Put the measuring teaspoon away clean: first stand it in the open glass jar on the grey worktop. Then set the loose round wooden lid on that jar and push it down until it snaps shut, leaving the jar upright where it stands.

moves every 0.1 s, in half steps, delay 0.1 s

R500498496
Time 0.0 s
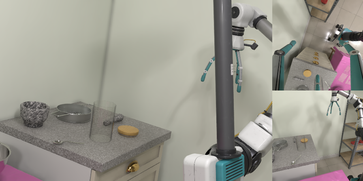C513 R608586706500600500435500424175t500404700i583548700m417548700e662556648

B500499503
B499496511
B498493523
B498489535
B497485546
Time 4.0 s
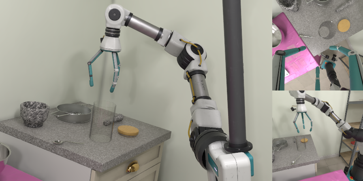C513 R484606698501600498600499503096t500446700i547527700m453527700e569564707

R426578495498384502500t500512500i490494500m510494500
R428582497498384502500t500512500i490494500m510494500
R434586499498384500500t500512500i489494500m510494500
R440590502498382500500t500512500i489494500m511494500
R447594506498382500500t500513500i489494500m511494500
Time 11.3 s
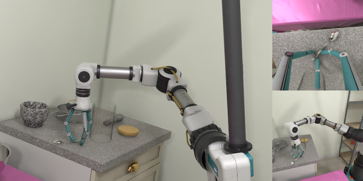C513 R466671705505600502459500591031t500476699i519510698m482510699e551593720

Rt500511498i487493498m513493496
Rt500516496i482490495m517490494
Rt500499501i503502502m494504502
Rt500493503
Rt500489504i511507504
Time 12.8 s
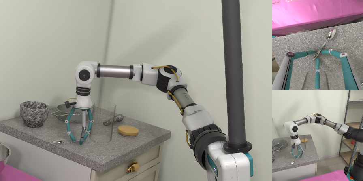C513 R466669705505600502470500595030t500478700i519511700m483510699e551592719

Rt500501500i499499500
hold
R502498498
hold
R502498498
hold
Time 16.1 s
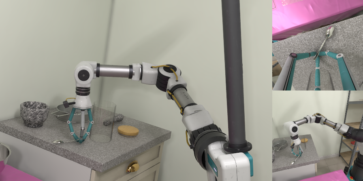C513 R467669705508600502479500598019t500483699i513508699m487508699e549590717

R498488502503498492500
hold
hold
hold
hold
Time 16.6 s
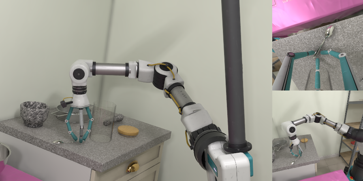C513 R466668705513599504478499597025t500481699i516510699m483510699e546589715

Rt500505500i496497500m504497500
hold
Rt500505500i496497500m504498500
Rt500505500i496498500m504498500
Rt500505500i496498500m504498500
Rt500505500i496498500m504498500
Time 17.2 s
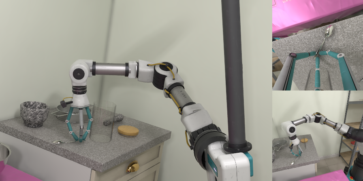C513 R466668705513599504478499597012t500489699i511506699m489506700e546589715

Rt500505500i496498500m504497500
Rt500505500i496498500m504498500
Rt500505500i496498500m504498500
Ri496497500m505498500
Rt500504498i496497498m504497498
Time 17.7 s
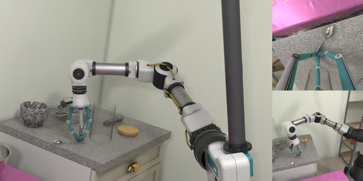C513 R466668705513599504478499597000t500495700i506504700m494504700e546589715

Rt500509497i490494496m510494496
Rt500508497i491494496m509494496
Rt500506498i494496497m506496497
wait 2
R502496496502498500500t500504499i495496498m505496498
R504496496508496503500t500497499i501500499m499500499
R505496492518494505500t500488500i508504500m492504500
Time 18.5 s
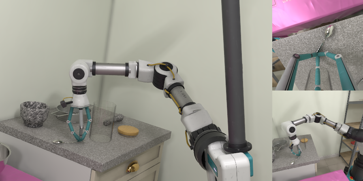C513 R466668705513599504477499597000t500496700i505504699m495504700e546589715

R505498490529492508500t500486500i511506500m489506500
R507498486537490511500e501478490
R507500484543488513500
R507500484545486515500
R507502486547486515500
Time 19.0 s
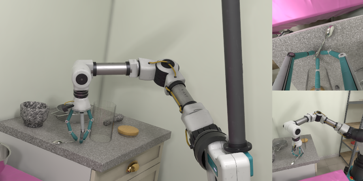C513 R466668705507597522473481594025t500481700i516510699m484509700e547585714

R505502486545486513500
R505502488541488513500
R505500490
R504498494516496505500
hold
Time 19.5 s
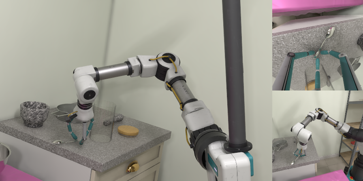C513 R466668705496587548468453582025t500481700i516510699m484510700e546577709

hold
R502498498
hold
Rt500503500i498498500m503498500
R502496498t500505500i496497500m504497500
R502494496t500505500m504497500
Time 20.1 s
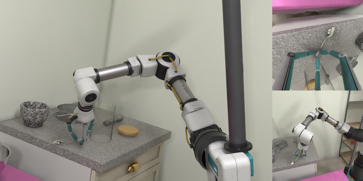C513 R466668705495586551468451581022t500483700i515509699m485509700e545577708

Rt500505500i496498500m505497500
Rt500505500i496498500m505498500
Rt500505500i496498500m505498500
Rt500505500i496498500m505497500
Rt500501500i496498500m505497500
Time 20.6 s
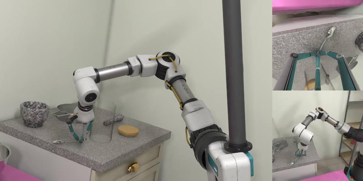C513 R466668705495586550468451581008t500490700i509505700m492506700e545576708

Ri495497500m505496500
Rm504497499
Rt500502499i499499499m502498499
Rt500507498i493497497m508496497
Rt500511496i488494494m513493494
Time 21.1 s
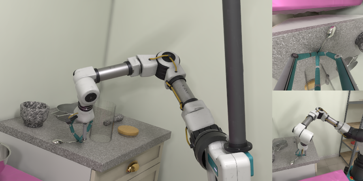C513 R466668705495586550468451581001t500491699i506503700m495502700e545576708

Rt500510497i487493495m514493494
Rt500509497
R502496498t500510496i486492494m515491493
R502492498498500500500
R502484500494500498500t500503499i495498498m506497497
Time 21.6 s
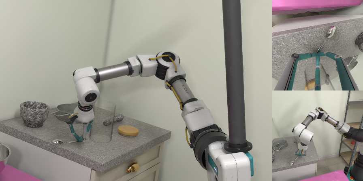C513 R466668705495586550468451581000t500495699i505502699m496502700e545576708

R502478504482502497500t500502499i496498498m505497497
R501472508470502494500
R499472512461504491500t500506498i492495496m509494496
R499472514455504489500t500511496i486492494m515491493
R497476514453504489500t500512495i484492493m517490492
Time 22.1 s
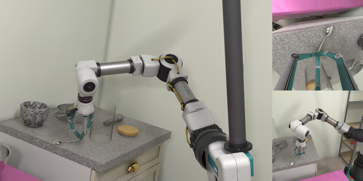C513 R467664705499593537468465588000t500494699i505502699m496502699e549579711

R497478514451504488500t500512496
R497482514453504489500m516491493
R499486512459504491500t500511496
R500490506472502494500t500505498i492495497m510494496
R502494502t500502500i496498499m505497498
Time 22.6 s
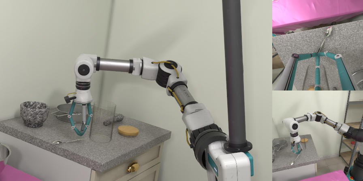C513 R466662706507599507469496595000t500495698i505502699m496502699e550587716

Rt500502499
hold
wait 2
R502504502500498502500t500502499i496498498m505497498
R500510504500494502500t500499500i499500499m501499499
R498516506498492504500t500495501i504502500m495502500
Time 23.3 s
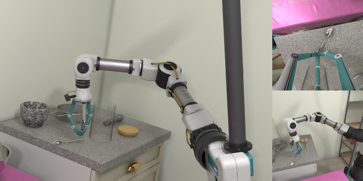C513 R466662706508600503468500595000t500493699i506502699m496502700e550588717

R498518504t500494501i506504500m492504500
R500520502
R502520500500498502500
R502520498m499501500
R502520498i499500500m501500500
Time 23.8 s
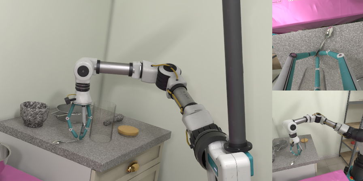C513 R465666707506600502465500594014t500487700i512506699m488506700e550590718

R504520498i499500500
R504518498
R504516498
R502512498
R502508498
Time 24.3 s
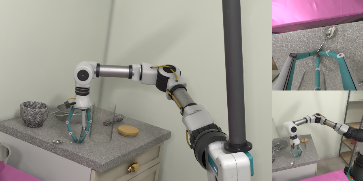C513 R465670707506600502465500594013t500487700i511506699m489506700e550592719

hold
hold
R502502498t500503500i499499501m503499500
Rt500505500i497498501m504497500
Rt500505500m505497500
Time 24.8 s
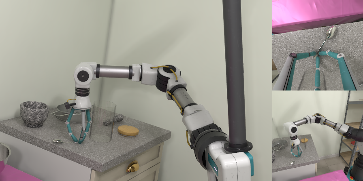C513 R465670707506600502465500594011t500488700i510506699m490506700e550592719

Rt500499500i496497500m505497500
Ri495496500m505496500
Rm506496499
Ri496497500
Rt500505498i497497498m505496497
Rt500509497i491494496m510493495
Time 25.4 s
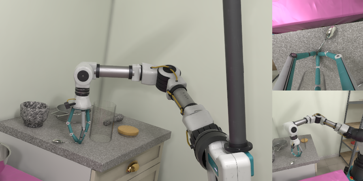C513 R465670707505600502465500594005t500487700i506504700m495504700e550592719

hold
hold
hold
R504494498
R504484498
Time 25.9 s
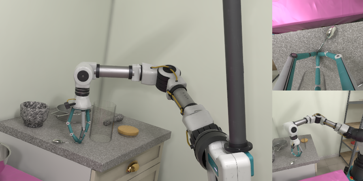C513 R465670707506600502465500594001t500491699i505503699m496503699e550592719

R504474498t500505499i491495496m510494496
R502460498t500506498i490495496m511494495
R502444498504496496500t500508498i488494495m512493495
R502432498507492492500t500509497i487493494m514492494
R502428496509490491500t500510496i486492493m515491493e470468472
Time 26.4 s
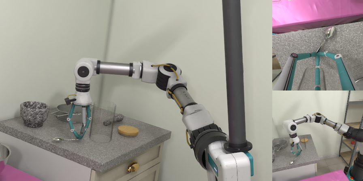C513 R465665707507600503464500593000t500492699i505502699m496502699e550590718

R502432496511488489500t500511496i484491493m516491493
R502452496i484491492m517490492
R502472498
hold
hold
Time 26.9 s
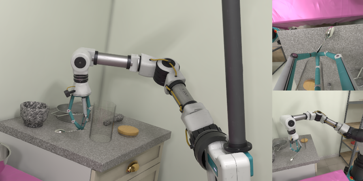C513 R466655707512599508459497591000t500492698i505502699m497502699e547584713

hold
hold
R504472498504494494500
R504448498511488489500
R506420500519480481500
R510406503524474476500
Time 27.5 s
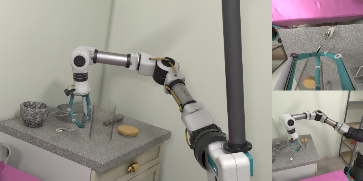C513 R466652708514599511457496590000t500492698i505502699m497502699e546582712

R512400507528470472500
R515400509528470470500
R519404513530468470500
R523408516530468468500
R526412522530468468500
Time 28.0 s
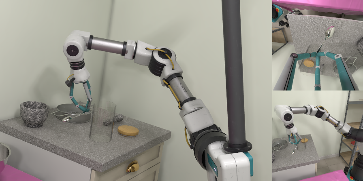C513 R469633712527590533438491578000t500492698i505502699m497502699e539569697

R530414524528468468500
R536418531528468468500
R542420535530468468500
R547424542530468468500
R552426550530468468500
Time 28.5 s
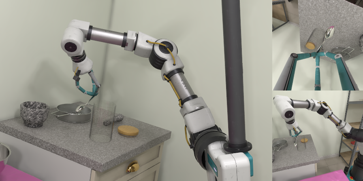C513 R475616719535575556421492561000t500492698i505502699m497502699e540561690

R562430561530470468500
R571434571528470470500
R573448574522476478500
R565462567515484485500
R547478548
